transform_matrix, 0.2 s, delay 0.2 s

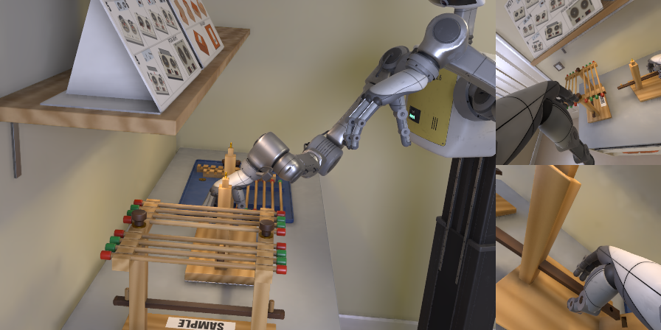R 712 25 117, 0 1 -100, 96 -28 0, 44, tips 14 21 135, 25 81 135, 7 81 136, -11 43 71. L 519 431 461, 0 0 -100, -100 0 0, 104, tips 9 10 133, 25 -112 135, 6 -113 135, -11 -113 131. Base. Camera 1093 1421 755, -28 -91 -31, -96 28 6
right matrix: 0.280 0.960 -0.001 0.712 0.960 -0.280 0.007 0.025 0.007 -0.003 -1.000 0.117; gripper: 0.044; thumb: 0.014 0.021 0.135; index: 0.025 0.081 0.135; middle: 0.007 0.081 0.136; ring: -0.011 0.043 0.071
left matrix: 0.000 -1.000 -0.002 0.519 -1.000 0.000 -0.002 0.431 0.002 0.002 -1.000 0.461; gripper: 0.104; thumb: 0.009 0.010 0.133; index: 0.025 -0.112 0.135; middle: 0.006 -0.113 0.135; ring: -0.011 -0.113 0.131
base: 0.000 0.000 0.000

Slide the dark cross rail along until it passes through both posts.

right matrix: 0.279 0.960 0.000 0.712 0.960 -0.279 0.008 0.025 0.008 -0.003 -1.000 0.118; gripper: 0.017; thumb: 0.017 0.038 0.135; index: 0.026 0.072 0.137; middle: 0.007 0.069 0.137; ring: -0.011 0.044 0.071
left matrix: 0.000 -1.000 -0.002 0.519 -1.000 0.000 -0.001 0.431 0.001 0.002 -1.000 0.461
